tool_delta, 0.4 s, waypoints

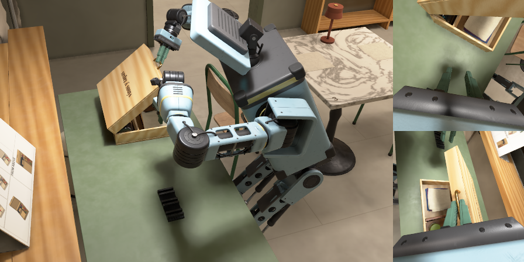R -124 913 1622, -32 67 -67, -76 -61 -24, 8. L -84 990 1315, -15 96 24, 85 0 53, 32. Base. Camera 1192, 2 62 78, 100 -3 0

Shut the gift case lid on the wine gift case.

R496468504497504498499 L500501500 B500500500
